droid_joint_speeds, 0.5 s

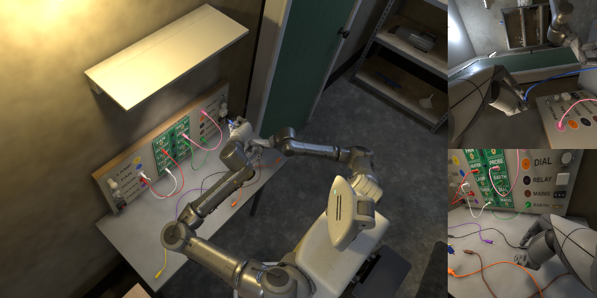R joints 12 55 -27 116 62 -42 45, 578 -248 72, -6 64 -76, 100 10 0, 12, tips 15 30 134, 17 71 135, 7 47 80, -11 44 71. L joints 66 26 -50 121 31 -58 -19, 617 -144 418, 84 -29 -46, 24 96 -17, 0, tips 17 -40 135, 18 -62 136, 7 -48 67, -12 -47 60. Torso joints 808. Base. Camera 113 529 1492, 35 -43 -83, -72 -69 6

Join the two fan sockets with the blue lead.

[0.03, -0.11, -0.06, -0.06, -0.12, 0.00, 0.02, 0.89, 0.000, 0.000, 0.000, 0.000, 0.000, 0.000, 0.000, 0.000, 0.000, 0.000, 0.000, 0.000, -0.08, -0.01, -0.04, 0.00, -0.08, 0.04, -0.01, 1.00, -0.003, 0.010, 0.005, -0.003, -0.012, 0.006, 0.000, 0.000, 0.000, 0.000, 0.000, 0.000, 0.000, 0.000, 0.000, 0.000]
